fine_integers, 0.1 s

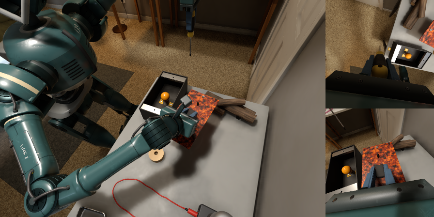R 560 -106 145, 31 73 -61, 93 -37 3, 23. L 515 219 282, -1 0 -100, -20 -98 0, 32. Base. Camera 587 -409 628, -22 52 -82, 97 23 -11
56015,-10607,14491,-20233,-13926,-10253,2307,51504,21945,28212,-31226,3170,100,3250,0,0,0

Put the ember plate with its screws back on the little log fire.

51675,-6224,14583,-19626,-14442,-10094,50,51489,21939,28254,-31224,3171,88,0,-12,7,-2
